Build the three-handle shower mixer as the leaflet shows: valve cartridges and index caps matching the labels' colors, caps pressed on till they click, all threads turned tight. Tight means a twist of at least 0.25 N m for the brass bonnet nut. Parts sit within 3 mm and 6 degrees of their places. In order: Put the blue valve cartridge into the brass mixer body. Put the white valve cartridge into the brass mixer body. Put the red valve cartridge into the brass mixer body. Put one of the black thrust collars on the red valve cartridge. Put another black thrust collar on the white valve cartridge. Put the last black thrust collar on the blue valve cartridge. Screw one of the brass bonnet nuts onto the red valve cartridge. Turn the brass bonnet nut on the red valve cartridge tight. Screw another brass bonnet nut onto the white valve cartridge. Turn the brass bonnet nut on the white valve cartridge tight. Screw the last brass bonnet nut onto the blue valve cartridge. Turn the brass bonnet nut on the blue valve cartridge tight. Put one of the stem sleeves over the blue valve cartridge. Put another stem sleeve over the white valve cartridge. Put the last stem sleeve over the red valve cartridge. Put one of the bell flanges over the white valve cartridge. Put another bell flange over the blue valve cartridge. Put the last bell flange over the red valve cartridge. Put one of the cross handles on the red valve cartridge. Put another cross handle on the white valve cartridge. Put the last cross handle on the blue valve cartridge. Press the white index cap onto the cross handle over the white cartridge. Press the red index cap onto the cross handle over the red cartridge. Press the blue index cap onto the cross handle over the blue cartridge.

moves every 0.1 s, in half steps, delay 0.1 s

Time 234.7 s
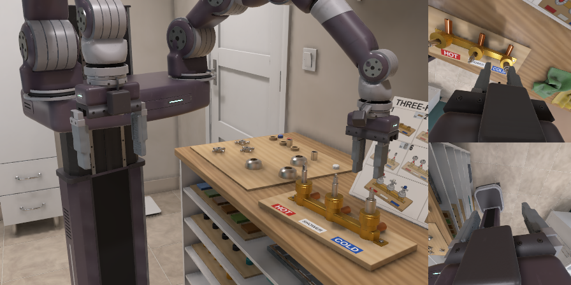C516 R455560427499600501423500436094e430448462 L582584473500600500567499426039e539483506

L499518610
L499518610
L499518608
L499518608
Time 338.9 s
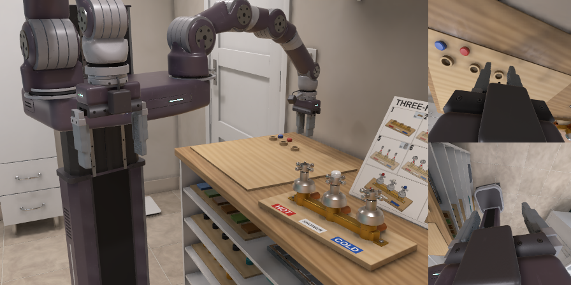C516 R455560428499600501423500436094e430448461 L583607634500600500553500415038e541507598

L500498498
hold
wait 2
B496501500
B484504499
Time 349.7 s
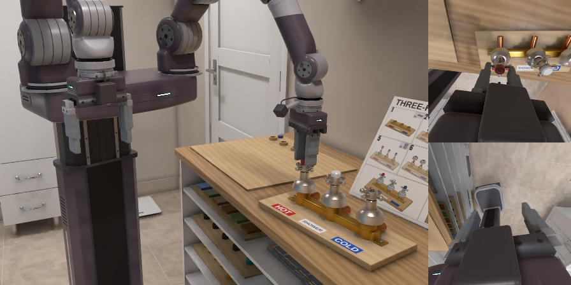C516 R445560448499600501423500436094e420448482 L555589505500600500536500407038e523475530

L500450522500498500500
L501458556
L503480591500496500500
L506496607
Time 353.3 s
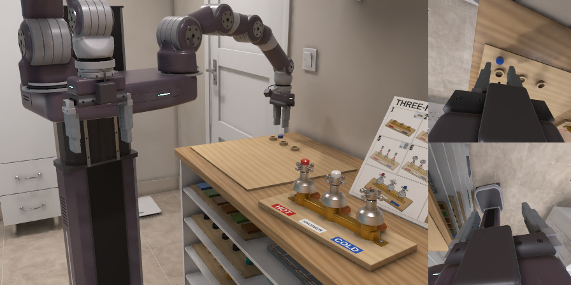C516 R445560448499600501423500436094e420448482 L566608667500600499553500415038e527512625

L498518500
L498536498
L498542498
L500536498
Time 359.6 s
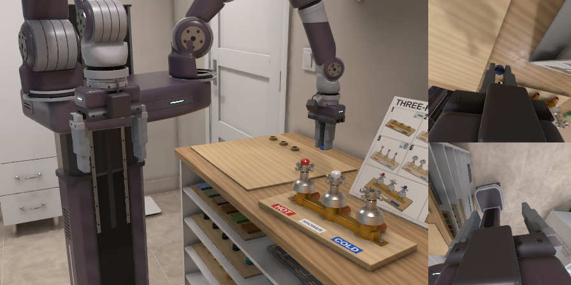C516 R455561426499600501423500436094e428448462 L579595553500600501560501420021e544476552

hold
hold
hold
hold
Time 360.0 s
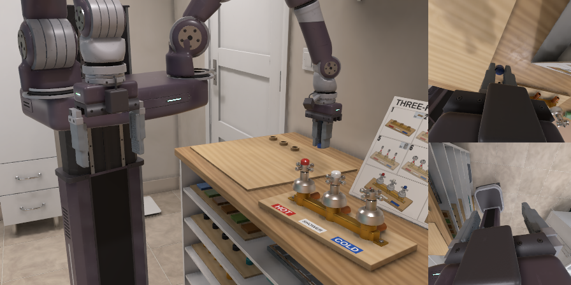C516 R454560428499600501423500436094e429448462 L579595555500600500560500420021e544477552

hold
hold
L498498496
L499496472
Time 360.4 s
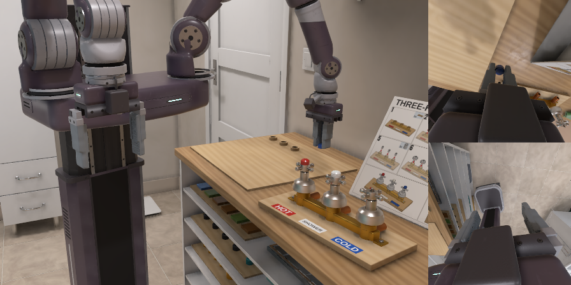C516 R454560428499600500423500436094e429448462 L578594555500600500560500420021e544477552

L499492446
L500488422500498500500
L499486405
L498486397498498500500
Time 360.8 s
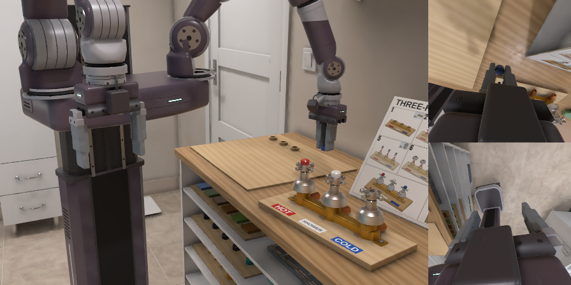C516 R454560428499600501423500436094e429448462 L579593544500600500561500420021e544476545

L498486395498498500500
L501488394498496500500
L501488394
L501486392498498500500
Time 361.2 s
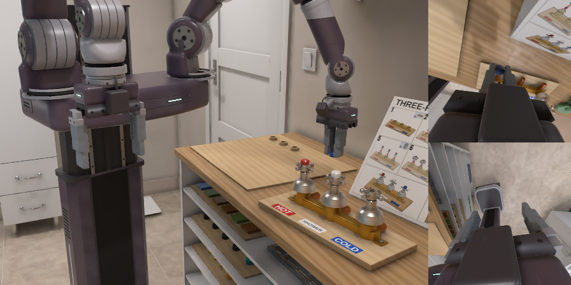C516 R454560428499600501423500436094e429448462 L579591522500600501562500422021e542476532

L501486394498498500500
L501486394498498500500
L501486394498498500500
L503486394498496500500
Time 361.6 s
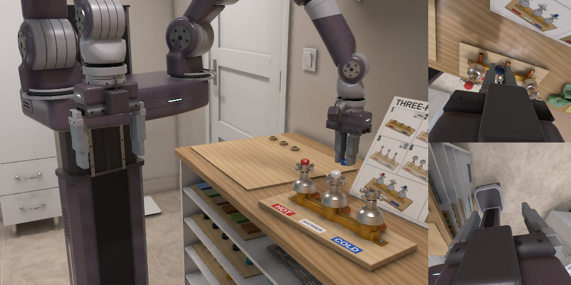C516 R454560428499600501423500436094e429448462 L580588499500600500563500423021e540478519

L503486394
L502488400498498500500
L503488410500498500500
L502490424
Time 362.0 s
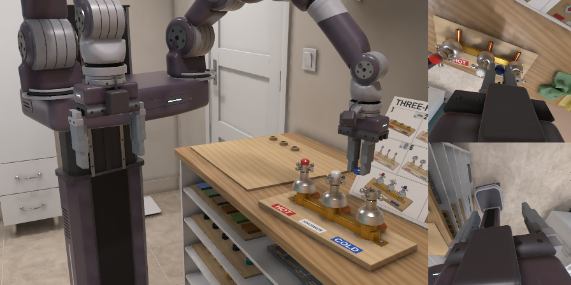C516 R454560428499600501423500436094e429448462 L580586476500600500565500424021e538483507

L500492440498498500500
L500494456
L501494470498498498500
L499496486
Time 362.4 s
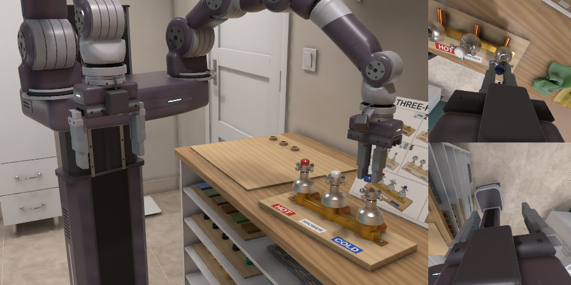C516 R454560428499600501423500436094e429448462 L581584462500600500566501425021e538488500

L498496496
hold
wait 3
L500498502
hold
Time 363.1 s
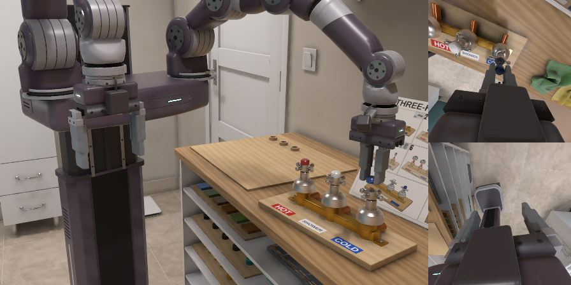C516 R454560428499600501423500436094e429448462 L581584460500600500566500425021e537489499

L500500502
hold
hold
hold
L500504504
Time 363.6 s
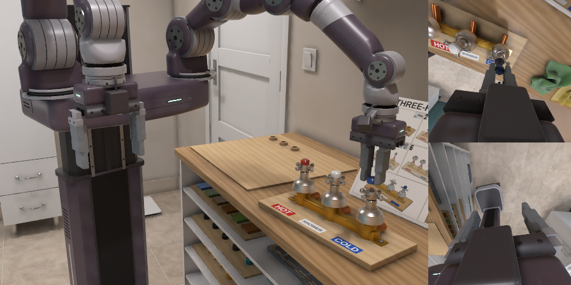C516 R454560428499600501423500436094e429448462 L581584460500600500566500425021e537489499

L503510508
L501514508
L500514504
L498514502500500500500
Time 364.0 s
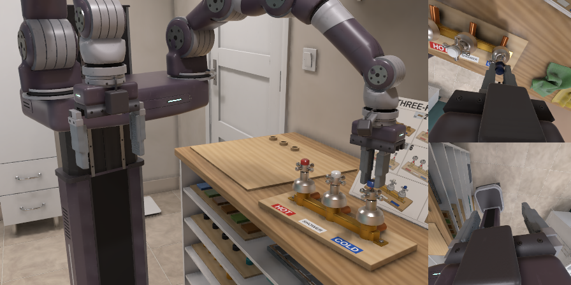C516 R454560428499600501423500436094e429448462 L582587461500600500566500425021e538491500

L498514500
L498514500
L498518502
L496516502
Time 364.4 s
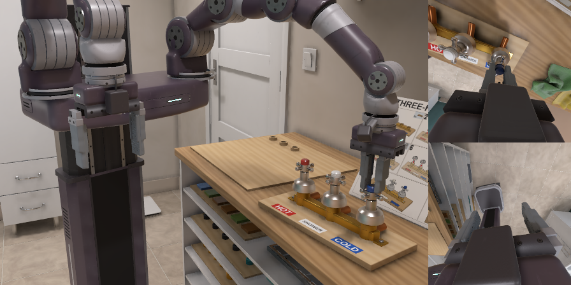C516 R454560428499600501423500436094e429448462 L582589461500600500566500425021e539493499

L496522502
hold
hold
L496514502
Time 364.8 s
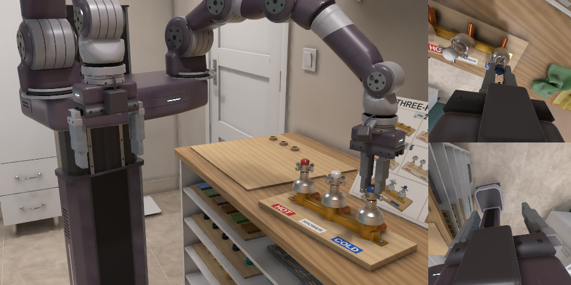C516 R453560428499600501423500436094e429448462 L582589461501600500566499425021e539494499

L496506502
L496500502
L496496502
L496494500
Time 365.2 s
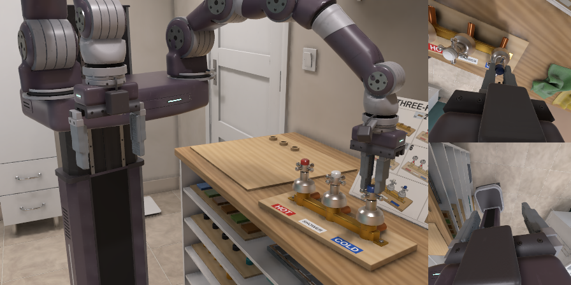C516 R454560427499600501423500436094e429448462 L582589461500600500566500425021e539493499

hold
hold
hold
L496494500500500500517
hold
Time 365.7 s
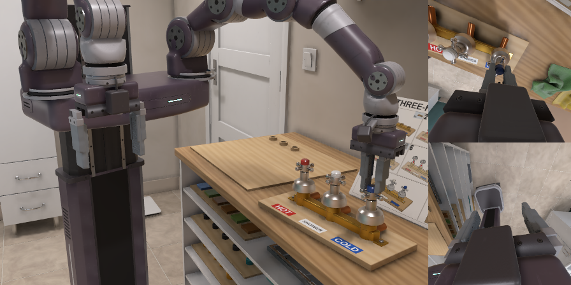C516 R454560428499600501423500436094e428448462 L582589461500600500566500425021e539493499

L496496502
hold
hold
hold
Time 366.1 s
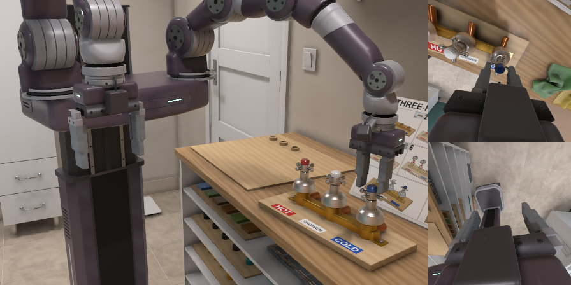C516 R454560428499600501423500436094e428448462 L582589461500600500566500425038e538492499

L498474502
L496446504500500500540
L482424514500500500540
L467416529500500500540
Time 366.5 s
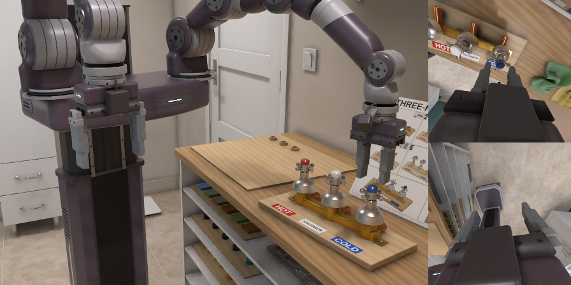C516 R454560428499600501423500436094e429448462 L581582462500600500566500425056e538488500

L454424540500500500523
L449438545
L454452542502500502500
L460462534
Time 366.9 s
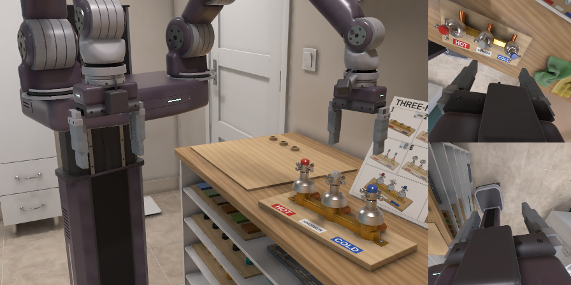C516 R454560428499600501423500436094e429448462 L572567470501600499566498425094e530471507

L471472525
L478482518
L487490511
hold
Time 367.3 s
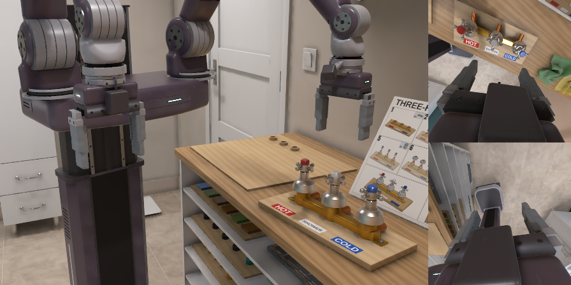C516 R454560428499600501423500436094e429448462 L567562474501600500566499425094e525464511

hold
hold
hold
hold
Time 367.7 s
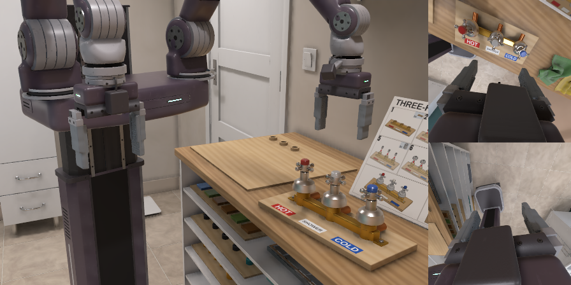C516 R454560428499600501423500436094e429448462 L567562474500600500566500425094e525463511

hold
hold
hold
hold
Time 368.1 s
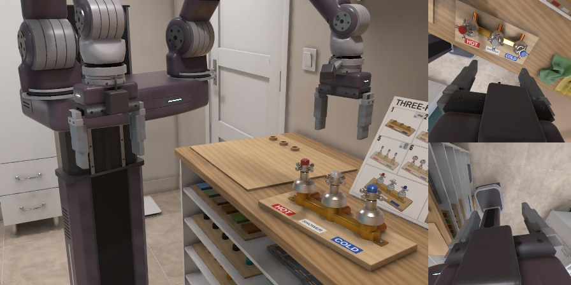C516 R454560428499600501423500436094e429448462 L567562474500600500566500425094e525463511

hold
hold
hold
hold
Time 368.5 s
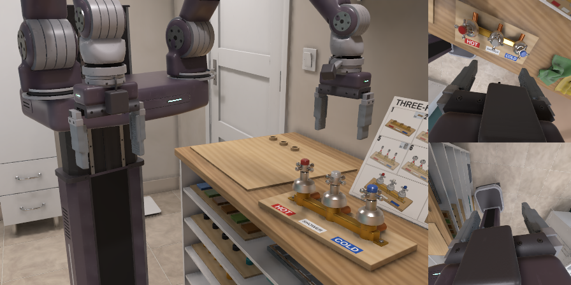C516 R454560428499600501423500436094e429448462 L567562474500600500566500425094e525463511

done
